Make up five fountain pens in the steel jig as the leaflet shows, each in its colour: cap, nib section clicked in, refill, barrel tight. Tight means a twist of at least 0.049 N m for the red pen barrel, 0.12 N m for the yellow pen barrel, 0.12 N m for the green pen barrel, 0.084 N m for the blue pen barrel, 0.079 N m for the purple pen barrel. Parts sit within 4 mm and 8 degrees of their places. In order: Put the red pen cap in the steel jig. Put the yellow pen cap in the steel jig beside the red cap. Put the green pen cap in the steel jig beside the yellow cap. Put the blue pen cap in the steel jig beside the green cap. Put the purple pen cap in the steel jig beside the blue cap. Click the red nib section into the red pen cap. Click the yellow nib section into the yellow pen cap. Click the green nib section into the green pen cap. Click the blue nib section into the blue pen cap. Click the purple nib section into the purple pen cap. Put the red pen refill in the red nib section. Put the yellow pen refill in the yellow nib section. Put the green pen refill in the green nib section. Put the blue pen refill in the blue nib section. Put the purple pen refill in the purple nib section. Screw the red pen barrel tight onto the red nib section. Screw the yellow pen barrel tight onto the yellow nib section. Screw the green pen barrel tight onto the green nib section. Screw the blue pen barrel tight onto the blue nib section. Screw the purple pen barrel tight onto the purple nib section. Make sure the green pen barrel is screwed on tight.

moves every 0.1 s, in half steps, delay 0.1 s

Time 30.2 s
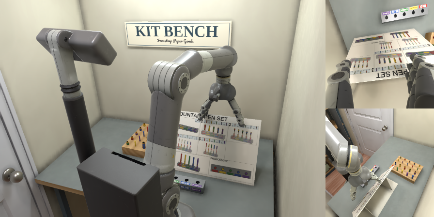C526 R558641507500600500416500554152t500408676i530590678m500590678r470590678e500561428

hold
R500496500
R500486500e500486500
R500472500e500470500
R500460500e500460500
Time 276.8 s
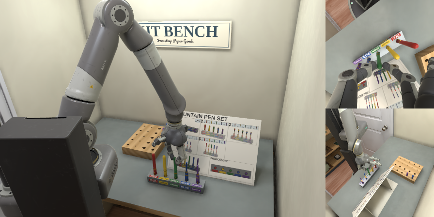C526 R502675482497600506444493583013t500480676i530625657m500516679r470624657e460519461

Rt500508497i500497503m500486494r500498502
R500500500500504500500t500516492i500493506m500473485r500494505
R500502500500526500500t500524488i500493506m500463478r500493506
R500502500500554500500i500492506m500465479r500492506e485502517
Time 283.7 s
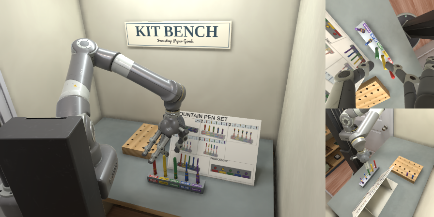C526 R498665485494600498416494446030t500472676i530621660m500526678r470621660e416559512

R404502571498440500500i500505496
R398508579500426500500r500501499
R399512583500418502500r500501499
R405514584500412502500
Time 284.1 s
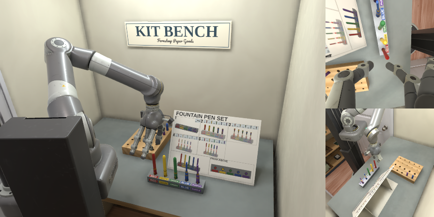C526 R477665501497600494452493412032t500471676i530624658m500527678r470624657e392555505

R415514584500408500500
R427514583500406500500
R437514584500406500500
R451514587500406502500
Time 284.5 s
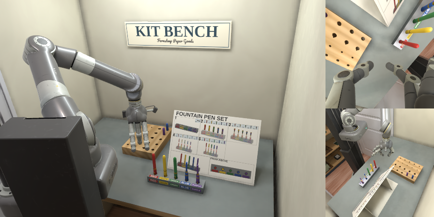C526 R460668517501600492513492401032t500471676i530625657m500527678r470625657e378550496

R465514587502406502500
R484514590502406502500
R498516593502406500500e538500521
R523516600502408500500e555508533
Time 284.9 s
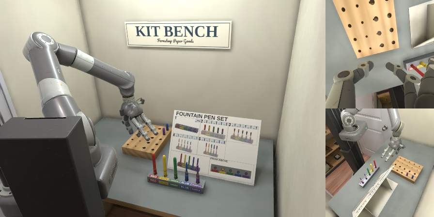C526 R452672539506600495582492443032t500471676i530625657m500527678r470625657e381547495

R547516606502412500500e576516546
R573516602502426502500e589526551
R590516595502444502500
R600514584502468500500
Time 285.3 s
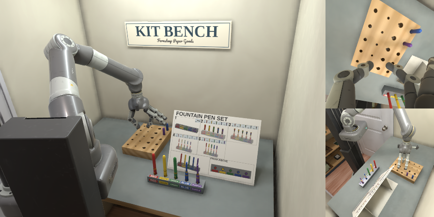C526 R464675562507600499600493502032t500471676i530625657m500527678r470625657e396552505

R607512577504490500500
R604514565
R597514554
R574514538502502500500
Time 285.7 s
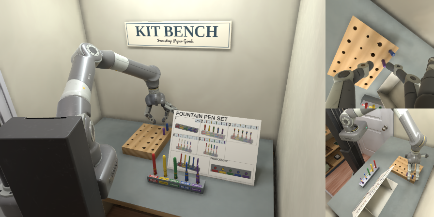C526 R485678579507600500599493512032t500471676i530625657m500527678r470625657e416564515

R548512522
R525508510
R510502501
hold
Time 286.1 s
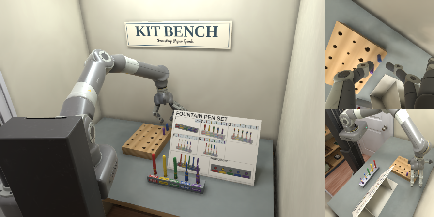C526 R494680584507600500599493512033t500471676i530625657m500527678r470625657e427572517

hold
R500514500t500501500m500499500
R500530500t500504500m500496500
R502538500
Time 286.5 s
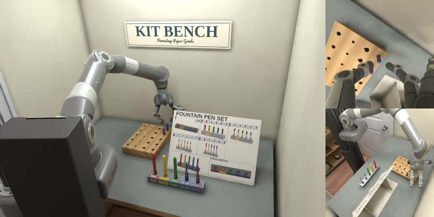C526 R494682583507600501599493511032t500471676i530625657m500526678r470625657e427573518

R500534500t500504500m500496500
R500526500t500504500m500496500
R500516500t500504500m500496500
R500506500t500504500m500496500
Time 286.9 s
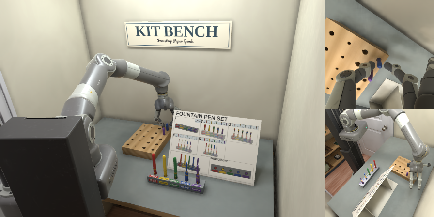C526 R495689584507600500599493511022t500476676i530625657m500521678r470625657e428577519

Rt500504500m500496500
Rt500504500m500496500
Rt500504500m500496500
Rt500504500m500496500
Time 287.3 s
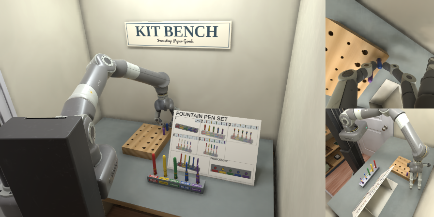C526 R494690584507600501599493511013t500480676i530625657m500517678r470625657e428577519

R500498500t500501500i500499500m500498499
R500484500t500504499i500497503m500492497r500496503
R500466500t500507497i500493506m500487494r500493506
R498444496500494500500t500508496i500493506m500486494r500492506e489468493
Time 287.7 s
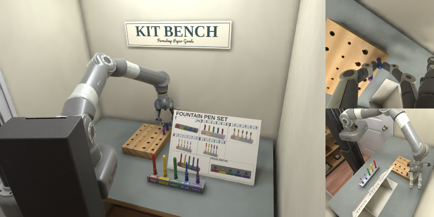C526 R494688584507600501599493511011t500481676i530624658m500516678r470624658e428577519

R493428491500486500500t500510496i500492506m500486494r500492506e483450485
R475412470500472500500i500492506m500486495r500492506e470416473
R459406443498460500500t500509497i500492506r500492505
R443422417498454500500i500492505r500492505
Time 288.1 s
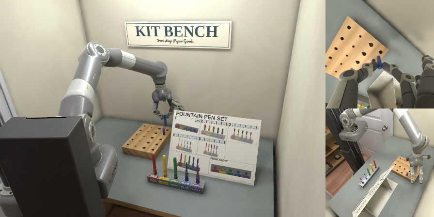C526 R492673581507600502597493522009t500482675i530615665m500515677r470614665e424564515

R433446397498452500500i500492505r500492505
R434468385498448500500i500492505r500492504
R443480376498442500500i500492504r500492504
R459486369496436500500r500493504
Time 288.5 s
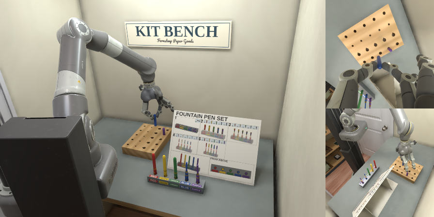C526 R477660556506600506579491561009t500482675i530603672m500515678r470602672e415537498

R470488366496430500500e522420408
R490488366496426502500i500495502r500495503e538430406
R512486364496424500500e552440407
R537486368496426500500e557452415
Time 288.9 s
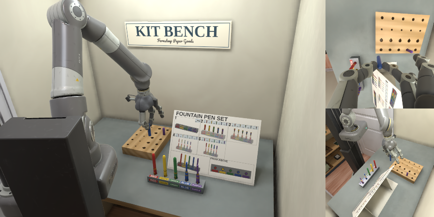C526 R473657527503600508536492593009t500482675i530597675m500515678r470596676e420518477

R553486375496428500500e558466425
R572488385498434500500e555480441
R587488394498440500500
R598492401496448500500
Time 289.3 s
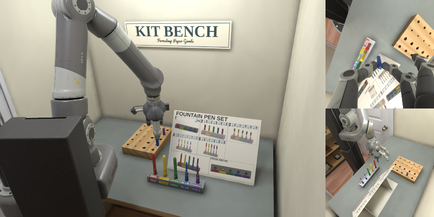C526 R485654500499600508483492598009t500482675i530595676m500515678r470595676e432510459

R605494413496454500500
R604502425498464500500
R593508438498472500500
R565514460498482498500
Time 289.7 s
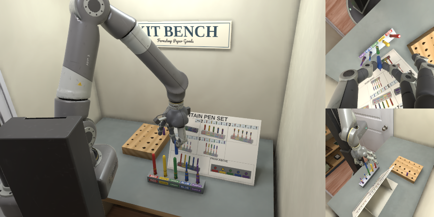C526 R507653482496600507452492588009t500482675i530595676m500515678r470595676e445511456

R536518481500490498500
R515512493
R504504498500498498500
hold
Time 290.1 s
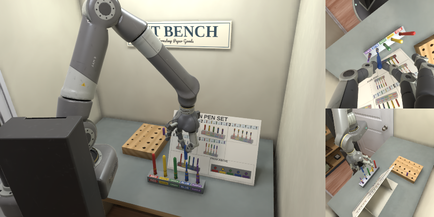C526 R515656478496600506446492584009t500482675i530595676m500515678r470595676e452514458

hold
R500510502
R500522502500502502500
R500526502
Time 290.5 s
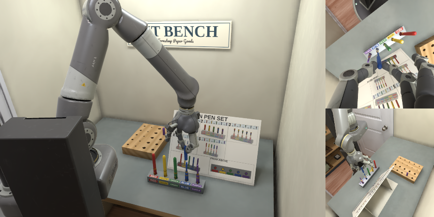C526 R514658478496600506446493584009t500482675i530595676m500515678r470595676e453514458

R500526500
R500530498
R500536498
R502540498e522520520
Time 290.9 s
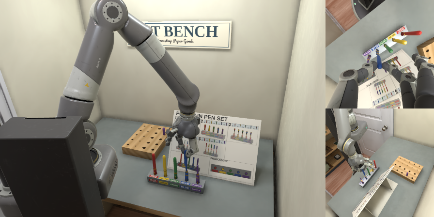C526 R515664478496600506446492584009t500482675i530595676m500515678r470595676e457517461

R502538500
R500530500
R500522500
R500514500
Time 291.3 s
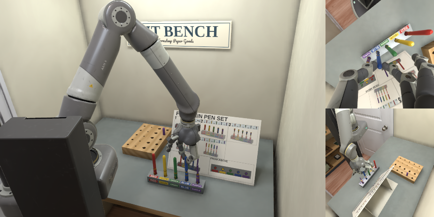C526 R515672478495600506446492584009t500482675i530595676m500515678r470595676e462521465

R498510500500504500500
R498506498500524500500
R500502498500550500500
R500502500500578500500
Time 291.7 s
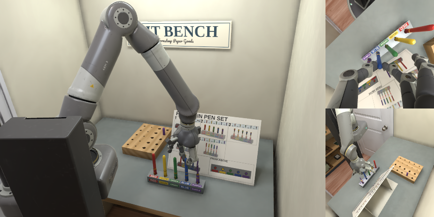C526 R515674478496600507458492590009t500482675i530595676m500515678r470595676e463523466

R498502500500598500500e473506532
R498502500500606500500
R498502500500608500500
R500502500500608500500
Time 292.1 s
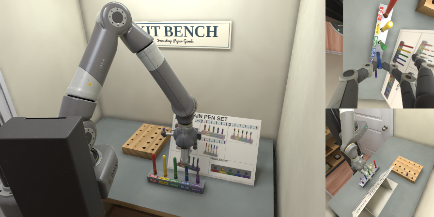C526 R515674478502600508530492595009t500482675i530595676m500515678r470595676e458524472

R498502500500608500500e459520556
R496502500500606500500
R498502500498606498500
R500502500498606500500
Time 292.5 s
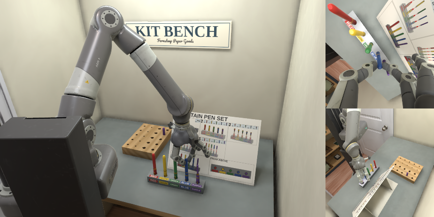C526 R514674478506600505585492552009t500482675i530595676m500515678r470595676e449527483

R500502502500604500500e454550566
R500502502500604498500
R498502502500602498500
R498502502500602500500
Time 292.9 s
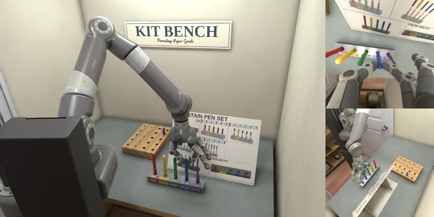C526 R514674477508600498593492465009t500482675i530595676m500515678r470595676e439538497

R500502502500604500500
R502502502500604500500e476570548
R500502502500606500500
R500502502500608500500
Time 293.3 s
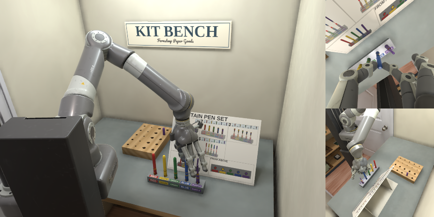C526 R514674478504600493540492409009t500483675i530595676m500515678r470595676e432551508

R502502502500608500500
R502502500500608500500
R500502500502608500500e502564524
R500502500502608500500
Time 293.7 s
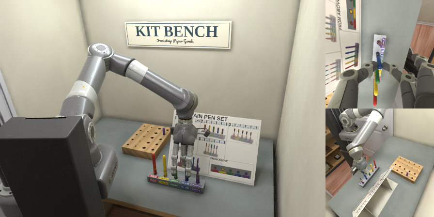C526 R514674478498600493460492409009t500483675i530595676m500515678r470595676e431565515

R502502502500606500500
R502502500500592502500
R500502500500572502500
R500502500500544500500
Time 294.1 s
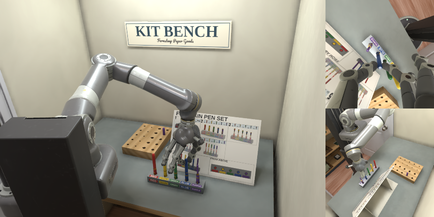C526 R514674478493600496409492460009t500482675i530595676m500515678r470595676e432576518

R500502500500516500500
hold
hold
R500500500t500506498m500491497
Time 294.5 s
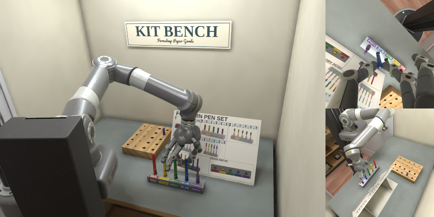C526 R515674478493600497404493472009t500483675i530595676m500515678r470595676e432579519

Rt500501499m500498499
R500498500t500499500m500501500
R500496500500496500500t500497500m500502500
R500492500500474500500t500497500m500503500
R498486498500448500500t500495500i500504498m500505500r500504498
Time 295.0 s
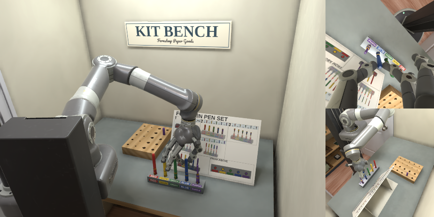C526 R515673478493600497405492468014t500480676i530595676m500517678r470595676e432579519

R500486498500422500500t500495500i500515492m500505500r500516491
R500490500500402500500i500520489m500504500r500520489
R498496502500396500500i500519488r500520488e492448483
R498498500500394500500i500515489r500514489
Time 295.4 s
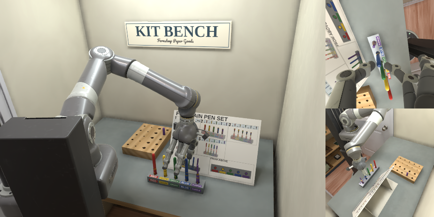C526 R515671478496600494435492424023t500476676i530608669m500522678r470608669e431568516

R498500500500394500500i500510492r500508493
R500500500500394500500i500506495
R500498500500394500500
R500498500500394500500e505440465
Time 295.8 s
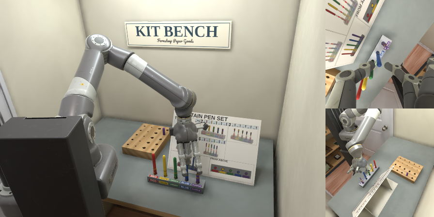C526 R515671478502600493522493403025t500475676i530623658m500523678r470619662e431555510

R500500498500394498500i500501499r500505496
R498500500500394500500
R498498498500394500500r500505496
R500498498500394500500r500504496
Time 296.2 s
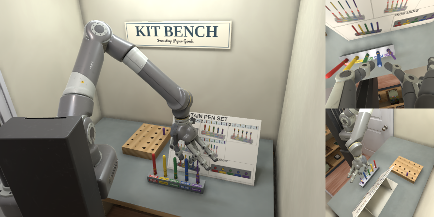C526 R514671478507600497586493450025t500475676i530624657m500523678r470622660e435541501

R500500500500394500500r500502498
R500500500500394500500
R500498498500394500500e541462440
R500498498500394500500
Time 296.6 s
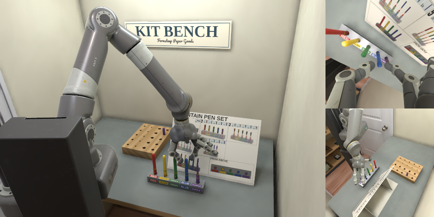C526 R514671478507600503595492530025t500475676i530624657m500523678r470624657e444528486

R500500500500394500500
R502500500500394500500
R502498500500394500500
R500500500500394500500e533492461
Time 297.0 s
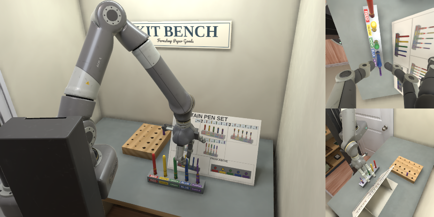C526 R514671478504600506552492585025t500475676i530624657m500523678r470624657e453522474

R500504500500394502500
R500508500500398502500
R502510500500416500500
R500510500500438500500
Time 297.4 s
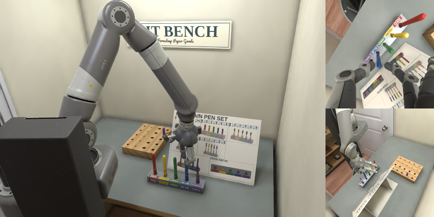C526 R514672478497600507465493594025t500475676i530624657m500523678r470624657e461521466

R500504500500466500500
R500500500
hold
hold
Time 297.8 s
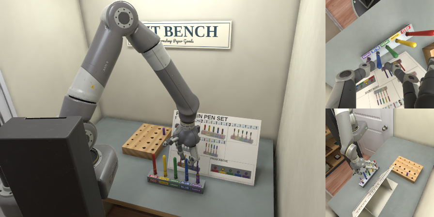C526 R515673478496600506446493584025t500475676i530624657m500523678r470624657e464522464

R500502500t500504500m500495500
R502504500
Rt500504500m500495500
Rt500504500m500495500
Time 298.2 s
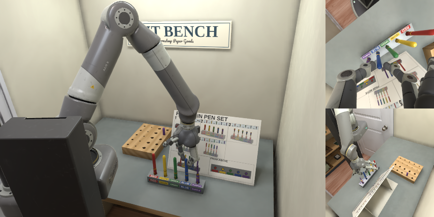C526 R515674478496600506446493584018t500478675i530624657m500519678r470624657e464522464

Rt500504500m500495500
R498500498500504500500t500504500m500495500
R498502500500524500500t500501500m500498499e495502510
R500502500500550500500t500504498i500497503m500492496r500497503
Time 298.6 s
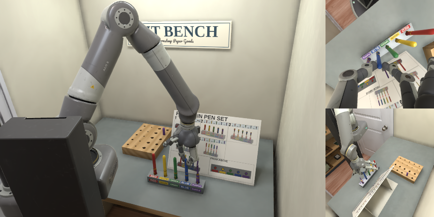C526 R515674478496600506450493586011t500481676i530624657m500516679r470624657e464522464

R498502500500576500500t500507497i500493506m500487494r500493506
R498502500500598500500t500508496i500493506m500486494r500493506e475506530
R498502500500606500500t500509497i500492506r500492506
R498500500500606500500t500508497i500492506r500492506
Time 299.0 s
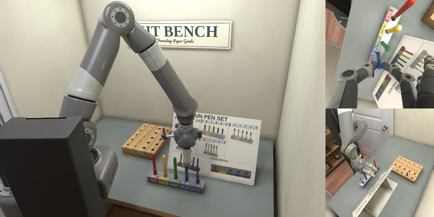C526 R515674478500600507510493599009t500482675i530618663m500514677r470618663e460523469

R500500500500606500500i500492506r500492506e464512547
R500502500500606500500i500492505r500492505
R498500502500606498500i500492505r500492505
R498500502500606498500i500493504r500493504e451532562
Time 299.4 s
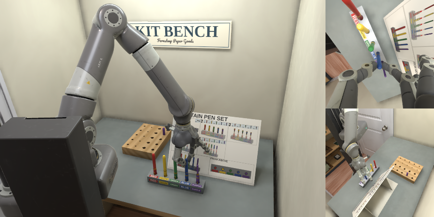C526 R515674478505600505580493560009t500482675i530608670m500514677r470608670e453526479

R500500500500608500500i500492504r500493504
R500500502500606500500
R500502502500606500500i500494503r500496502
R500502500500606500500i500494502r500497501
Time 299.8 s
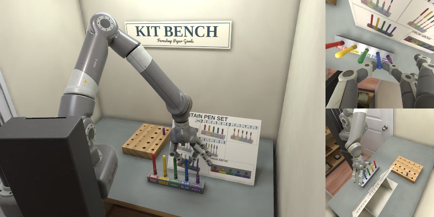C526 R515674478508600499598492482009t500482675i530600674m500514677r470601674e442534493

R500500500500606500500e461566560
R500500500500606500500r500497501
R500502502500606500500r500496501
R500502500500606500500
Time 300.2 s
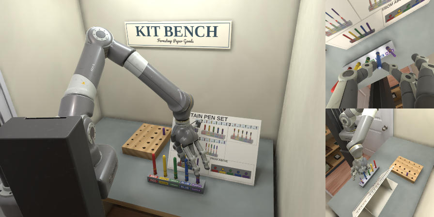C526 R515674478505600495561493421009t500482675i530594676m500514677r470597675e434548505

R502500500500608500500
R500500500500608500500
R500502500500606500500e500562526
R502502500500606500500
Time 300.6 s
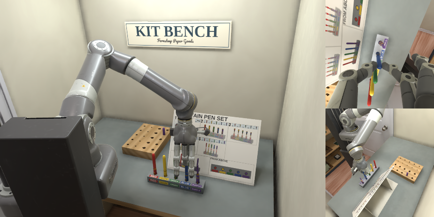C526 R514674478499600492473492404009t500482675i530594676m500514677r470594676e431561513

R502500498500606500500
R500500498500602500500
R500500500502586500500
R500500500502564502500e509530507
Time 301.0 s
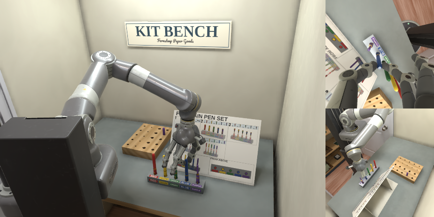C526 R514674478494600495413493451009t500482675i530594676m500514677r470594676e432573517

R502500498500534502500
hold
hold
hold
hold
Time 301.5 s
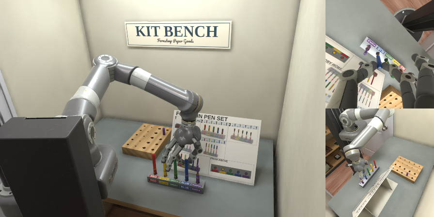C526 R515674478492600497404492472009t500482675i530594676m500514677r470594676e433578518

Rt500504499m500493498
R498498500t500499500m500499500
Rt500498500m500501500
R500496500500496500500t500497500m500503500
R500492500500476500500t500497500m500504500
